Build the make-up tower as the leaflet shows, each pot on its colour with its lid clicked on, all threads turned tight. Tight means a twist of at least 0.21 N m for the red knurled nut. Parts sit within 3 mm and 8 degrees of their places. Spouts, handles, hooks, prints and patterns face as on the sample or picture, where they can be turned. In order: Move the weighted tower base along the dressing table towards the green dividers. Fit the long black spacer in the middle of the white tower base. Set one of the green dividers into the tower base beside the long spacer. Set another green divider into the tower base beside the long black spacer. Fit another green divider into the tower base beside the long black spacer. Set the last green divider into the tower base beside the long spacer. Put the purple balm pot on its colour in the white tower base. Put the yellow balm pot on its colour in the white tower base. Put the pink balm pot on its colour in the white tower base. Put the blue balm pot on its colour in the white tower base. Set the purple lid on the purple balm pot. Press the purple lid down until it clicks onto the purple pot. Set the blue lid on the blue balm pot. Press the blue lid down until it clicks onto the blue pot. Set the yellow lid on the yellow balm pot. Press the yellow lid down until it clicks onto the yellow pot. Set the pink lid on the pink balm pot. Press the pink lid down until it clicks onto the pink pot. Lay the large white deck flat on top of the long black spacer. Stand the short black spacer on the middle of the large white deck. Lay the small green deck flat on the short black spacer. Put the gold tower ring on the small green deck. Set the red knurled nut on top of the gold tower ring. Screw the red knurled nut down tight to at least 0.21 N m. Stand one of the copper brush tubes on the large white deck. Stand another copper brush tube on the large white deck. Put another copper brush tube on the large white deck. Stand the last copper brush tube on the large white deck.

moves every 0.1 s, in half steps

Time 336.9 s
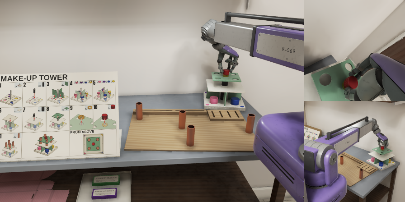C523 R590591558500600500594500533028t516524623i525566623m506568622r492529565l483531557e572540521

R502498498500462500500t500498500m500501500r500500502l500500502
R502498498500462502500t499501499i499503499m500501500r500500505l500501505
R502498498500444502500t499502500r500499506l500500506
R502498498500416502500i499502500r499502508l500501509
R502498498502394500500l500500505
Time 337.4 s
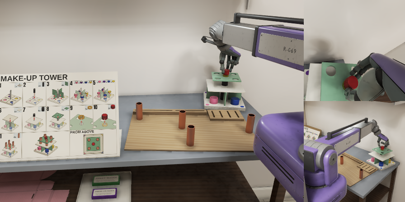C523 R590591558500600499575501566031t515524622i524570623m506570622r492528570l483531562e580540511

R502498498502384502500r499502505
R502498498500382502500r500501503l500501502
R502496498500382502500l500501502
R502496498502384502500r500501502l500501505
R502496498503384504500
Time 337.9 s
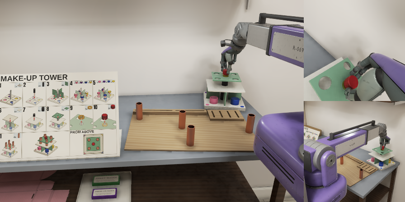C523 R590591558501600499485501599031t515524622i524571623m506570622r491531577l482532567e602540507

R502498500501384504500
R500498500501384504500m501500501
R500498500498382502500t500505500i500494500m501498501
R500496498498382502500t500506500i500493500m500496501
R502496498498406502500t500506500i500492500m500494500
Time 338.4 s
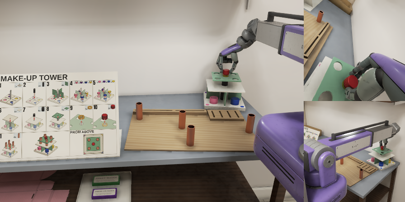C523 R590592558501600501408501540028t515526623i524568623m507569623r491532579l482532570e617540527

R500496498498450502500t500500499i500497499m500494499
Rt500503499i500496499m500498499
Rt500509497i499495499m500497498r500499498l500500499
Rt500515496i499493499m500496498r500499496l501499497
Rt500514496l501499496
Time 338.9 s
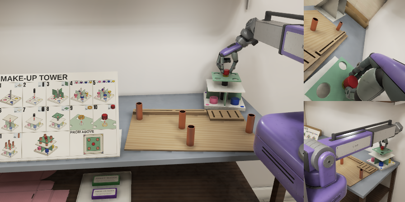C523 R590591558500600500400500509023t516527622i524565623m506565623r491531578l482532569e617540533

R502496498500504500500m500495499r500499496l502499496
R500498498500516500500r500499496l502500496
R500498498500554500500r500499496l501500496
R502498498500592500500
R502498498500612500500t502513497r500499496l500499496
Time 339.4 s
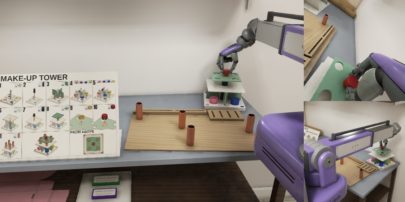C523 R590591558500600500406500533023t514527622i524564623m506565623r491530573l484531563e616540524

R502498498502618500500t503514496i499493499m500494498r500499496
R502498500502616500500t504515495m499493497r500499496l501500496
R502498498502616500500t504517495i498492498m499492497r500499496
R502498498502618500500r500500496
R502498498502618498500t503516495i498491498r500500496l500500499
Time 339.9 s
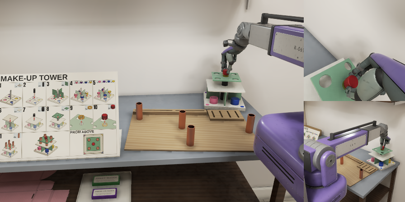C523 R590592558499600499489501599022t515528622i524565623m506565623r492529568l484531558e600540506

R502498500502616498500r500500496
R502498500500616498500
R502498500500618498500
R502498500499618496500
R502496498499618496500
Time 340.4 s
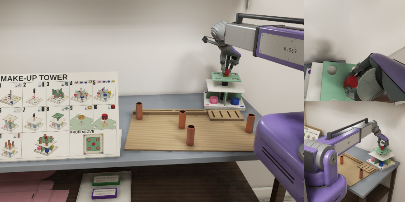C523 R590592558499600500579501562022t515528622i524565623m506565623r492528565l483531557e578540513

R502496498498618498500
R504498497498618500500
R504496497498610498500t502512496i499493498m500495498
R502496498498566498500t501504499i500498500m500498500r500500499
R502496498498510498500t499500500i500501500m500501500r500500501l501500500
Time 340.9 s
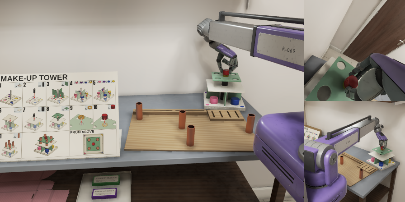C523 R590592558500600501598500480022t515528622i524565623m506565623r492528565l483531557e569540535

R504496497498450500500t500499500r499500500l499500500
R504498499498408500500i500501500m500501500r500500499l499500500
R502498498498388500500t500499500i500501500m500501500r500500499l500500501
R502498498500382500500t500498500i500503500m500503500l501500500
R502498498502382500500t500497500i500504500m500504500
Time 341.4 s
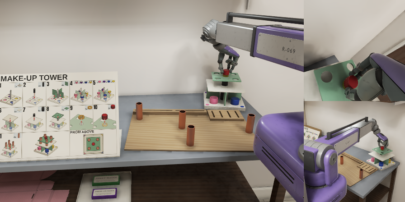C523 R590591558500600499593501538027t515525623i525567623m506567623r492528566l483531557e574540517

R502498498502384500500t500498500
R502498498502384502500r500500503l500500502
R502498500500384502500t500501500r500500505l500500505
R502498500502382502500i499500500r500502509l499501510
R502498500502382502500l499500507
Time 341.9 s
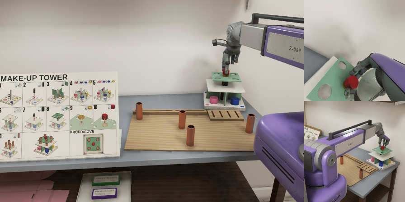C523 R590592558501600499506501600032t515524623i524571623m506571623r492529571l483531561e595540505

R504498497502384502500t500501499m501500499
R502496500500384502500r499501504l500501506
R502496500500382502500
R502498500501380504500t500502500i500494499m500498500l500502505
R502498498499380504500t500504500i500491499m500496500r500501501
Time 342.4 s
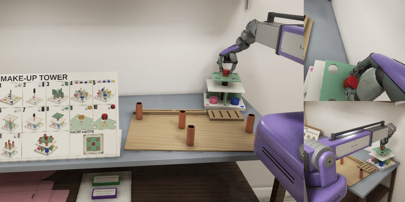C523 R590592558502600500425501566031t515525622i524570623m507571622r491531578l482532569e614540519

R500496500498388502500
R502496500498426502500t499499500i500498500m500496500
Rt499499500i500501500m500496500
R502498498498494502500m500496501
Rt500506499i499497500m500499500r500499499
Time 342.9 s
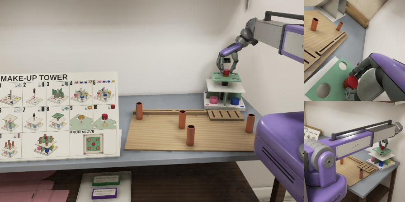C523 R590591558500600500400500509026t515525622i524566623m506566623r491532579l482533570e617540534

Rt501511497i499494499m500497498r500499496l501499497
R502498498500504500500t500508498i499496499m500498498l501499496
R502498498500508500500t500507498i499495499m500497498r500499496
R502498498500534500500t500508498m500496499r500499496l501499496
R502498500500574500500t501509498i499494499r500499496l501500496
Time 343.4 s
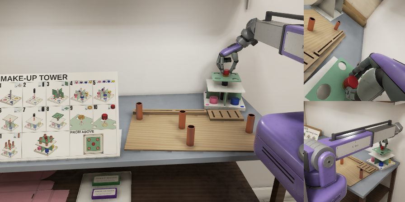C523 R590592558500600500402500518024t515527622i524565623m506566622r491530575l483531566e617541531

R502498498500604500500r500499496
R502498498502614500500r500499496l501500496
R502498500502600500500t501511497i499493499m499495498r500499496l501500496
R502498500502572500500t502512496m499494497r500499496
R502498500502550500500t502513496i499492498r500499496l500500497
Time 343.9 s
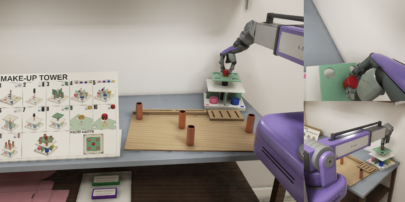C523 R590592558499600499447500585023t514527622i524565623m506565622r492529569l483531559e609540511

R502498498502540498500m500495498r500500496l500500498
R502498498502538498500r500500496
R502498500500538500500r500500496
R502498498500554500500
R502498498500584500500
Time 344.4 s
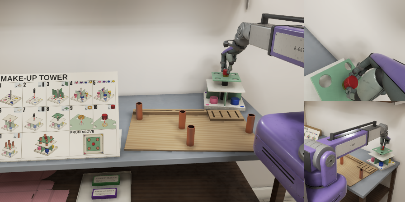C523 R590592558500600500477500597022t515527622i524564623m506565622r492528565l483531557e601540506

R502498498500608500500
R502498500500618500500
R502498500500618498500
R504498497500618498500
R504498497500618498500
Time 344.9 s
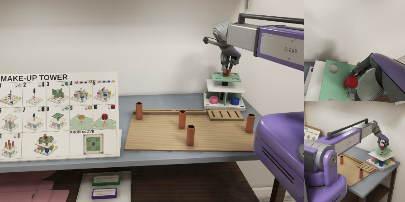C523 R590592558499600500565500576022t514528622i524564623m506565622r492528565l483531557e579540511

R504498497498618498500
R502498498498616500500
R502498498498618500500
R502496498498590500500t502506498i499496499m500498499r500500499
R502496498496538499500t501500500i500499500m500499500r500500501l501500500
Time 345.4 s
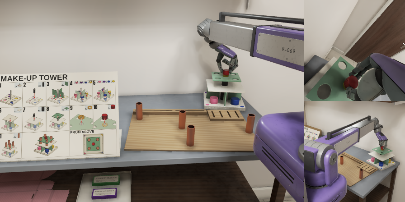C523 R590592558500600502598500480023t514528622i524564623m506566622r492528565l483531557e569541534

R503498496496478501500t501499500i500501500m500501500r499500500l499500500
R502498498498426500500i500501500r500500499l499500500
R502498498498396502500t500499500i500501500m500501500r500500499l500500501
R502498498500384500500i500501500m500501500l501500500
R502498498500384500500t499499500i500502500m500502500
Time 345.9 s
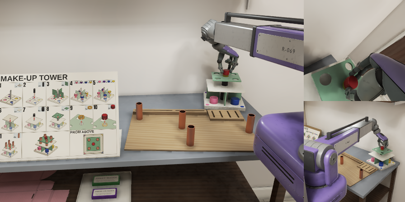C523 R590592558500600500592500538027t515525622i524566623m506567622r492528565l483531557e573540520

R502498498500384502500i500501500m500501500
R502498498500382502500i500501500
R502498498502382502500i500502500m500501500r500500503l500499504
R500498498502382502500r500501506l500500504
R502498498502382502500t501500500l500500509
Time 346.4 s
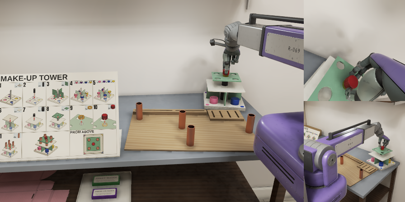C523 R590592558501600499526501596029t514525622i524569623m506569622r492528567l483531558e593540505

R502498500503382504500i499501500m500501500r499503507l500501506
R502498500501384504500r500501504
R500496500501384504500r500501503l500500502
R500496500501382504500r500501503l500500502
R500496500501380504500t500503500i500496500m500498500r499501504l500501506
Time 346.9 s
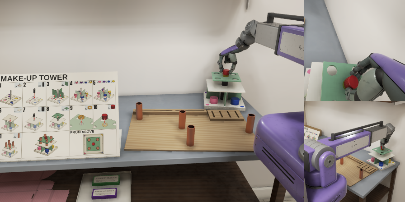C523 R590592558501600500432501573030t515525622i523570623m506570622r492530574l483531565e613540517

R502496498498382502500t500505500i500494500m500496500
R502496498498406502500
R500496500499450504500t500499500i500494499m500496500
Rt500503499i500496499m501500500
Rt500509497i499495499m500498499r500499497l500500499
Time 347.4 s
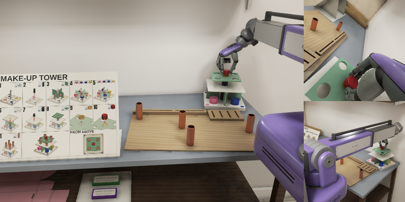C523 R590592558500600500400500509025t516525622i524565623m506566623r491532579l482532570e617541533

Rt500515496i499494499m500497499r501499496l501499496
R502498498500500500500t500515496i499493499m500495498
R502496498500504500500r500499496l502499496
R500496498500518500500i499492498m500495498r500499496l502500496
R500498498500554500500r500499496l501500496
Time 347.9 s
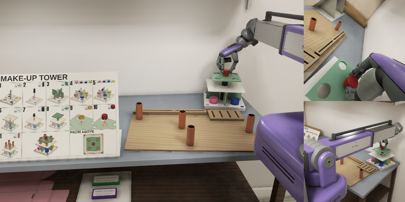C523 R590592558500600500401500514023t515528622i524565623m507566622r491530574l484531564e617541532

R500498500500590500500r500499496l501499496
R502498500500610500500t502514496r500499496l500499496
R502498500502616500500r500499496
R502498500502618498500
R502498498502618498500r500499496l500501499
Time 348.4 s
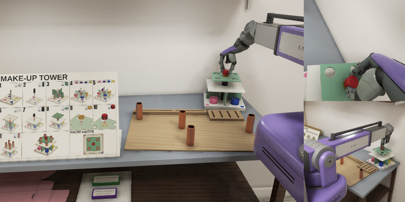C523 R590592558500600499450501587022t515528622i524565623m506566622r492529569l484530559e608541511

R502498498502616498500
R502498500502618498500r500500496l500501499
R502498500502618498500
R502498500502618498500
R504498499500618498500t503513496r500500497
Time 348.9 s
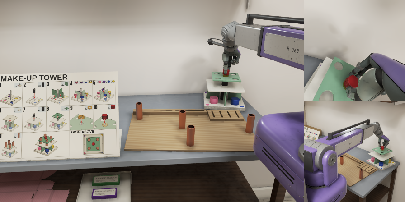C523 R590592558499600500548501588022t514528622i524565623m506566622r492528566l483531557e586541507

R504496497500618498500
R504496497499618496500
R504498497498618498500
R504498497498618498500
R504496497496610499500t502510497i499494499m500496499
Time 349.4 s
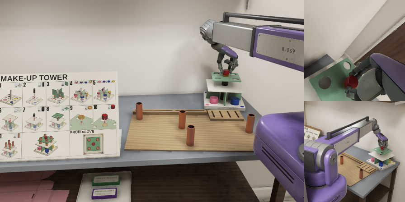C523 R590592558499600502600501505023t515528622i524565623m506566622r492528565l483531557e570541527

R504496497496566499500t501504499i500498500m500499500r500500499l501500500
R504496497496510501500t500499500i500501500m500501500r500500501l501500500
R504498497498450500500i500501500r499500500l500500501
R502498498500408500500i500502500m500501500r500500499l500500501
R502498498500388500500t499500500i500501500m500501500r500500499
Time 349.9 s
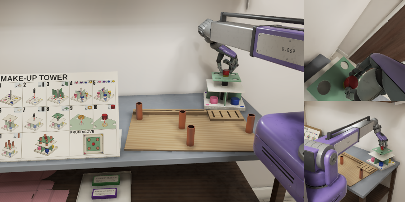C523 R590592558500600500600500508026t516526622i525566623m506567622r492528566l483531557e570541527

R502498498500382500500t499499500i500503500m500502500
R502498500500382500500i500501500
R502498498502382500500
R502498498502382500500m500499500
R504498497502382502500i500502499m500499500r500500503l500500502
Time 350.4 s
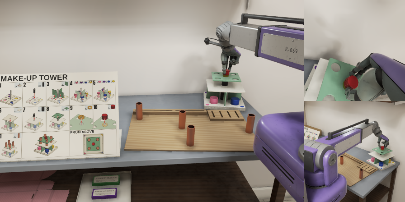C523 R590592558500600499545501589029t515525622i525568623m506569622r492528565l483531557e586541507

R502498498500382502500i499502500m500500501l500500509
R502496498502382502500r499502509l499500506
R502496500502382502500m500501500l500500505
R504498499500384502500l500500505
R502498500500382502500r500502504l500501506
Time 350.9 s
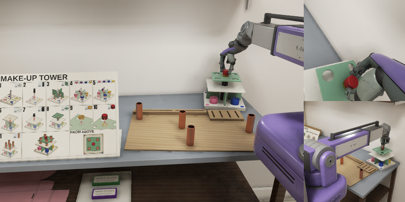C523 R590592557502600499448501585030t515525622i524570623m506569623r491530574l483531564e608540511

R502498500501382504500t500503500i500494500m500498500r500501504l500502507
R502496500499382504500t500506500i500491499m500496500
R500496500498388502500i500491499m500496500r500500501
R500496500498426502500t500500499i500497499m500496500
R502496500498468502500t500504499i499497500m500499500
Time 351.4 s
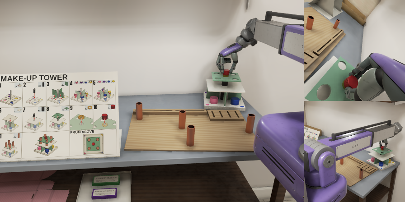C523 R590592558501600501401501515024t516526623i524565623m506566623r491531579l482532570e617540533

R502498498t500511497i499495499m500498499r500499497l500500499
Rt500516495i499493498m500496498r500499496l501499496
Rt500516495i499491498m500495498
R500496498500504502500m500494498r500499496l502499496
R500496498500510500500r500499496l502499496
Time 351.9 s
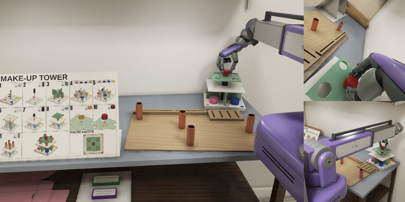C523 R590592558500600500400500509022t516528622i524565623m507566622r492530575l483531566e617541534

R500496498500534500500r500499496
R500498498500574500500r500499496l501499496
R502498498502604500500r500499496l500499496
R502498498502614500500
R502498500502616500500t503515495r500499496l500500498
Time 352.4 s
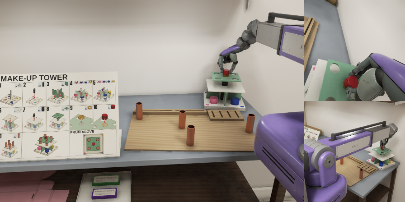C523 R590592558500600499420501560022t514528622i525564623m507566623r492529571l484530561e613541517

R502498500502618500500m499494498r500499496l500501498
R502498500502618500500
R502498498502616498500t503515496r500500496
R502498500500616498500
R502498500500618498500
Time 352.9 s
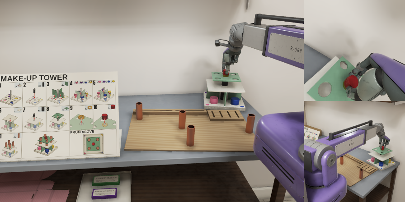C523 R590592558499600499518501598022t514528622i525565623m506566623r492528566l483531558e593541505

R504498499502620498500
R504496497499618496500
R504496497499618496500t504514496i498491498r500500497l500500499
R504498497498618498500
R504498497498618498500
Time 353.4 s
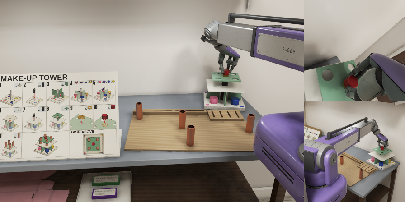C523 R590592558499600501594501535022t516528622i524565623m506566623r492528565l483531556e573541520

R504498497498618498500
R502496498498590498500t501508498i499495499m500497499r500500499
R504496497498538498500t499500500i501500500m500501500r500500501
R504496497498478500500t500499500i500501500
R504498497498426500500m500501500
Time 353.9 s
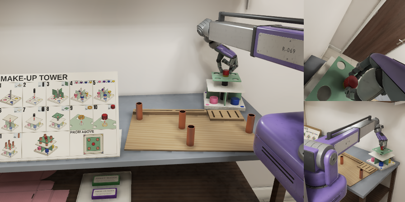C523 R590592558500600501598500479024t516527623i525565623m506566623r492528565l483531556e569541534

R502498498498396500500t500500499i499501500m500501500
R502498498500384498500t500499500i500501500m500502500
R502498500500382500500t499497500i500503500m500503500r500500499
R502498498500382500500t500497500
R502498498502382502500t500498500m500501500
